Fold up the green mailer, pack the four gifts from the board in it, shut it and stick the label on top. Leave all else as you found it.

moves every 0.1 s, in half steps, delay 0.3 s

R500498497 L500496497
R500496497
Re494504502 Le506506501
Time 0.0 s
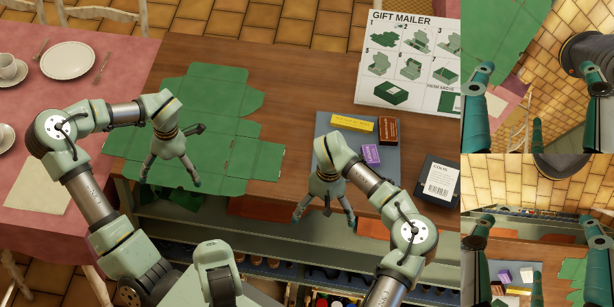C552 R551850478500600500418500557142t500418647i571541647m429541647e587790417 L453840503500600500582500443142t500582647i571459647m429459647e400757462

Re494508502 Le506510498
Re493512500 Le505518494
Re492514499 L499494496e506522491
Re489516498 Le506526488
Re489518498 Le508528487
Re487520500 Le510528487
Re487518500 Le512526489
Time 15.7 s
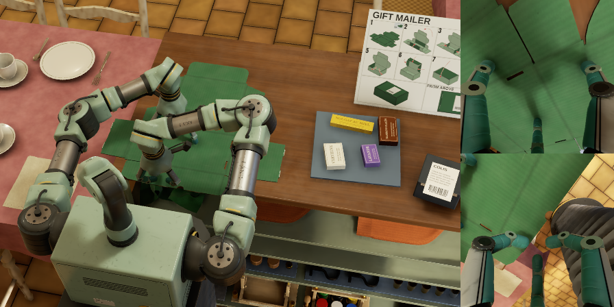C552 R442873520504599514485515402030t500477633i520511633m480512633e508800512 L447884575500600500516500599142t500583646i572460647m428460647e388832538

Li497498500
Lt500497501m503499501
Li497498501
Lt500496501m504499501
hold
Li496498501
R501508502 Lm504500502
R501530502
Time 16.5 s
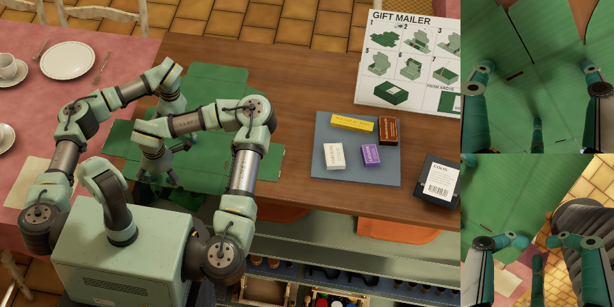C552 R443873520504599514485515402030t500477633i520511633m480512633e509800512 L447884575500600500516500599142t500583646i572459646m428459646e388832538

R501552502 Lm505500502
R502564503 Lt500496502i495499502
R502564503
R503560500
R502548506 Lm506500503
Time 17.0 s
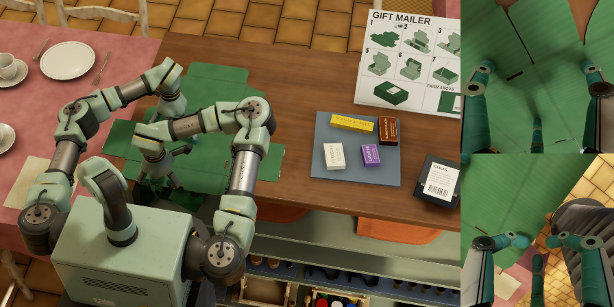C552 R443878520504599514485515402030t500477633i520511633m480512633e508802512 L447884575500600500516500599142t500583646i572459646m428459646e388832538

R506530521 Lt500495502
R507512532503500500500
R506504531507500500500
R505500524516500498500t500497503
R505496516529500496500t500496503m500498499 Li494499502m507500502
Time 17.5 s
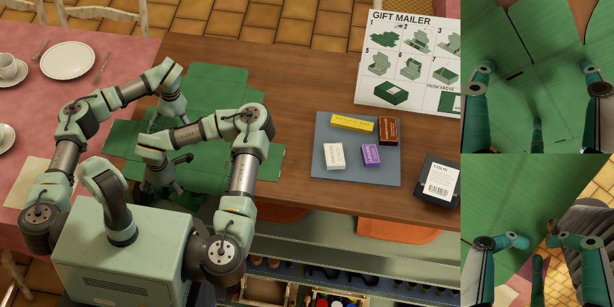C552 R443888522504599515485515402029t500480630i520512633m480512633e508810514 L447884575500600500516500599142t500582647i572459647m428459647e388832538

R504490512532500496500t500496503
R504482512525500496500t500497502i499495500
R502474513t500500499i499494500m501494499 Li494498501
R502468516507500500500t500501499i500492499 Lt500494502
R502462519i500491499m501493499 Lm508499502
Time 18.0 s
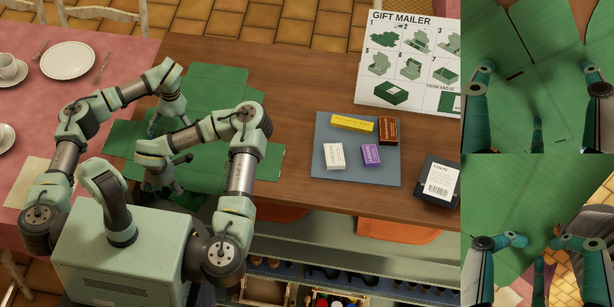C552 R443887524507595530486530406035t500476634i519518633m480516633e505807514 L447884575500600500516500599142t500583646i572459647m428459646e388832538

R504458522504500499500t500501500i500490499m501492499 Li493498502
R506454528i500489498m501492498
R505452534506502501500i500488498m501491498
R507454545506502501500i500488498m501490498
R509460558507500500500i500488499 Lt500493502m509500503
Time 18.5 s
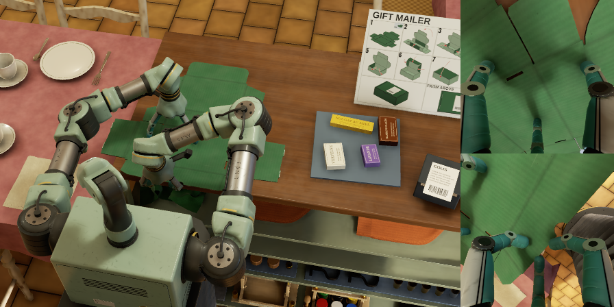C552 R443880525508594532487533407034t500477633i519517633m480515633e505802513 L447884575500600500516500599142t500583646i572459646m428459646e388832538

R517472570506500501500i500487499m500492499 Li492499502
R531488567
R548498554502500503500m499498501
R562502539501498504500m499504501 Lt500493503m510500504
R574502532502498506500i503497501m500506502
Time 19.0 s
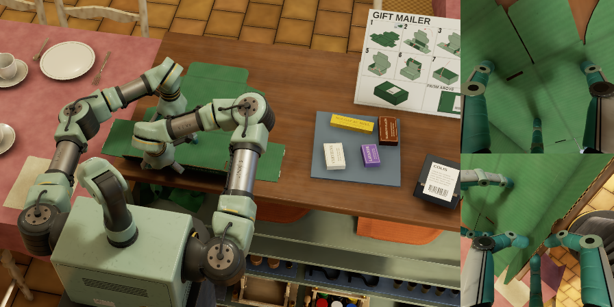C552 R445872535508593535486536408026t500477633i519507631m481505631e508797511 L447884575500600500516500599142t500582646i572458646m428458646e388832538

R578502527499498506500i504498501m500505501 Li491500503m510501504
R579502525499498506500i505499502
R580502523498498507500i505500502 Lm511501504
R580504523496498508500i506500502m500501500 Li491501504
R580508523493496508500i505501502
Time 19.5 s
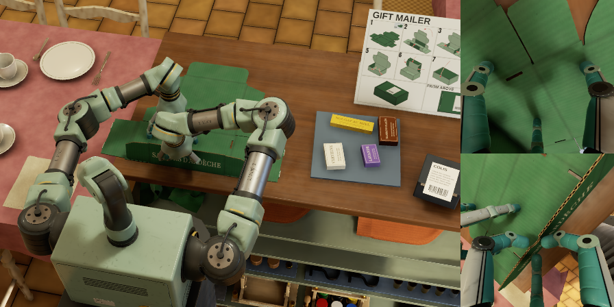C552 R458873542504593536486536408027t500477633i518506631m481511633e522799507 L447884575500600500516500599142t500582646i572458646m428458646e388832538

R576512525492496509500i505501502
R568520534488496511500i504502502 Lm511502504
R554522535488498511500i504501502 Li490501503
R535518526i504500502
R519504508500500500500 Lm512502504
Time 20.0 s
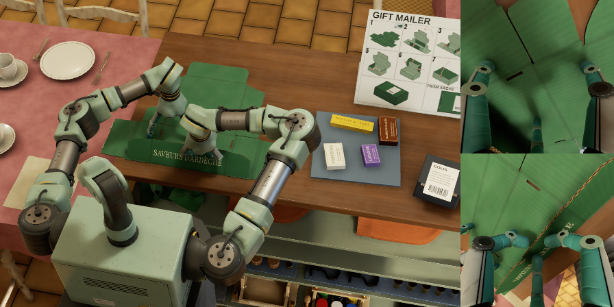C552 R473875546498595531486531406030t500477633i520511632m481511633e537804501 L447884575500600500516500599142t500582646i572458647m428458646e388832538

R509486486510502493500i510495505m500499500
R502472463515504486500i511495505
R496466445515504484500i510497505 Li490501503
R491470434511504484500i508497502e480448497
R489478428505504486500i505498501
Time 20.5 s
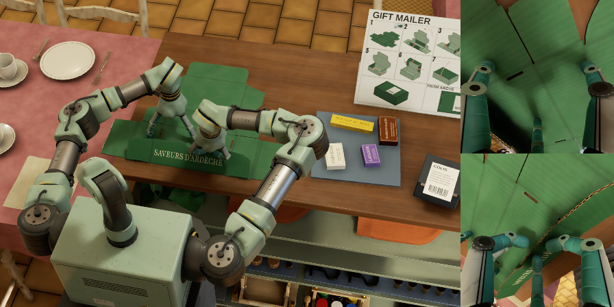C552 R476875546497595530486530406030t500477633i517513632m480512633e540805499 L447884575500600500516500599142t500583646i571459647m428459647e388832538

R490478430 Lt500492503m513502503
R491466439501502494500i501498500 Li489501503
R493460455i499498499
R496470475i498498499 Lm513502504
R497486490497500500500i495502499
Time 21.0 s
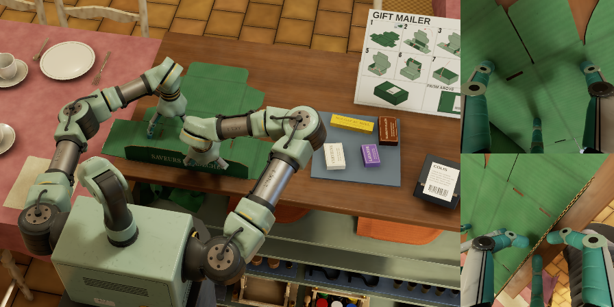C552 R475869531507593536486537408034t500477633i527509635m480512633e537795498 L447884575500600500515500599142t500582646i572459646m428458646e388832538

Ri495503499 Li488502504m514503505
Ri496503499
hold
hold
Lm514503505
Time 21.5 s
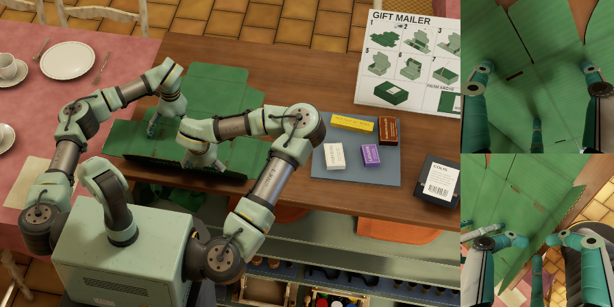C552 R474865528508593536486537408031t500477633i521511633m480512633e536792497 L447884575500600500515500599142t500582647i572459646m428458646e388832538

Lm514503506
Li487502504m515503506
Lm515504506
hold
Li487503505m515504505
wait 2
R526496468486492501500t500492500i506504500m494504500 Lm515504504
R549492433473486500500t500488504i513508508m486508508
R572488406460480500500t500482512i519511514m480511514 Li486503504
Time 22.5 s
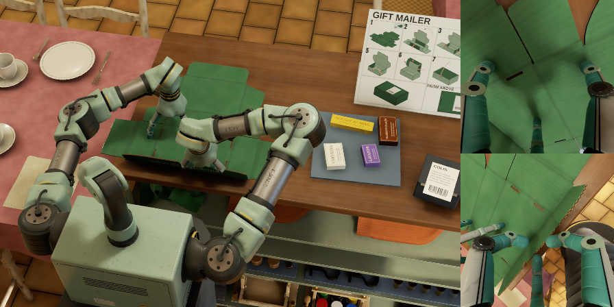C552 R474865528508593536486537408031t500477633i521512633m480512633e536792497 L447884575500600500515500599142t500582647i572459647m429459647e388832538

R577486397456478501500t500476512i519511510m481511510
R579486395454476499500t500472508i523513505m478513505 Lm516504505
R576490398456476501500t500472503i524514502m476514502 Lt500491503
R569510413464478499500t500472500i525515500m477513501
R562536436476482498500t500483500i517510500m483510500
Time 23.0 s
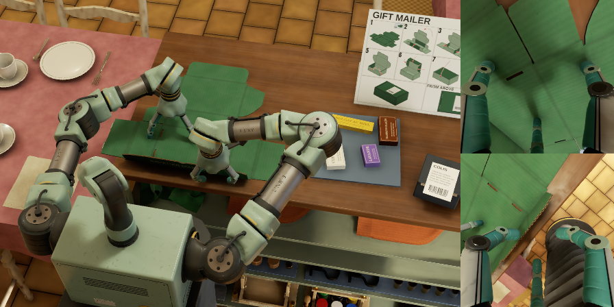C552 R485863513505599516497516401081t500452645i542524646m458524645e550791485 L447884575500600500515500599142t500582647i571459647m428459646e388832538

R543564470494488495500t500491500i509505499 Lm516505505
R525580504509494496500t500495500m496502500e512540503
R513578530516498495500t500497499
R511560547518498497500t500499499 Li485503504
R515528556512494496500 Lm517505505
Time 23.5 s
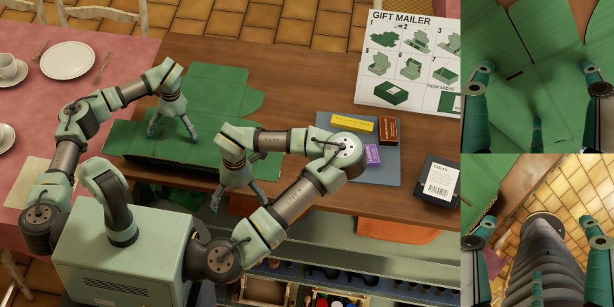C552 R497867498505600498510498400142t500420647i571541647m430540647e559795476 L447884575500600500515500599142t500582647i572459646m428459646e388832538

R520500563506486495500
R520484570501478494500
R519480571498472494500t500499500
R515484566495466494500 Li485503505
R512486559492460493500
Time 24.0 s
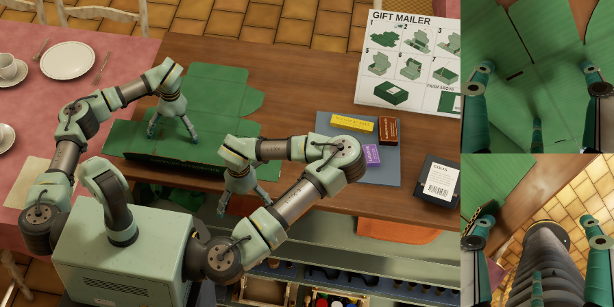C552 R501877508508599508515507401142t500419647i571541646m429541647e559799479 L447884575500600500515500599142t500582647i572459646m428459646e388832538

R510488550491454494500 Lm517506506
R508490544489452496500t500497499 Li484503505
R504492542488452497500 Lm518506506
R500494540488452497500
R494496539488452497500
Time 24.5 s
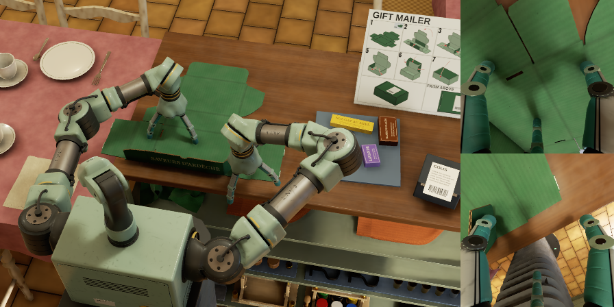C552 R504874520510599506541501409142t500419647i571541646m429541647e555796482 L447884575500600500515500599142t500582647i571459646m428459646e388832538

R492498539489450496500
R488502537490450497500
R486504538490450497500
R484504535489452498500
R481504532489452498500
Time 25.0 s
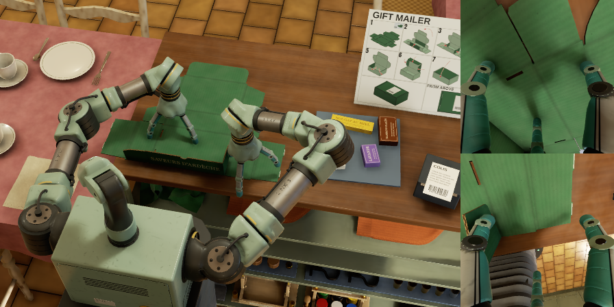C552 R504873527511599501567493426142t500418647i571541646m429541647e550794486 L447884575500600500515500599142t500582647i571459646m428459646e388832538

R480504527490452500500t500499499 Lm519507506
R480506523490450500500 Li484504505
R478506521490450500500
R480508520489450498500 Li483504505
R478510517489452498500
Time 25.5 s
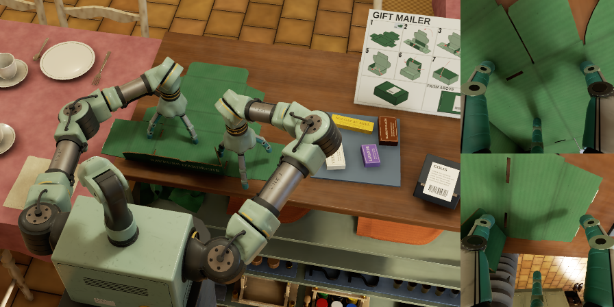C552 R500874534513599497590488457142t500418646i571541646m429541647e542793493 L447884575500600500515500599142t500582647i571459646m428459646e388832538

R480512513490452500500
R480512510488452501500
R482512509488454501500
R488508507493466500500t500500501
Rt500501501 Lm520507507
